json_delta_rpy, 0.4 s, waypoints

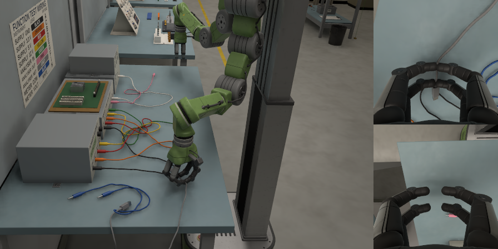R 253 -544 86, 0 0 -100, -1 100 0, 20, tips 19 -18 131, 18 18 131, -18 18 130, -18 -18 131. L 282 480 26, -1 -1 -100, 84 53 -1, 0, tips 18 7 130, 18 -4 131, -18 -7 130, -18 8 130. Base. Camera 354 1445 781, -7 -87 -49, -100 5 5

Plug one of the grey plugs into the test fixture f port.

{"right": {"position": {"x": -0.2, "y": -0.2, "z": -0.1}, "thumb": {"thumb_x": 0.0, "thumb_y": 0.1, "thumb_z": 0.0}, "index": {"index_x": 0.0, "index_y": 0.5, "index_z": -0.1}, "middle": {"middle_x": 0.0, "middle_y": 0.1, "middle_z": 0.0}, "ring": {"ring_x": 0.0, "ring_y": -0.6, "ring_z": 0.2}}, "left": {"position": {"x": 50.9, "y": -35.3, "z": 55.7}, "rotation": {"roll": 0.0, "pitch": 0.0, "yaw": -2.0}, "thumb": {"thumb_x": -0.1, "thumb_y": -8.7, "thumb_z": -5.3}, "index": {"index_x": 0.0, "index_y": 15.2, "index_z": -10.3}, "middle": {"middle_x": 0.0, "middle_y": 14.3, "middle_z": -9.3}, "ring": {"ring_x": 0.0, "ring_y": -15.3, "ring_z": -9.3}}, "base": {"forward": 0.1, "left": 0.0, "turn_left": 0.0}}
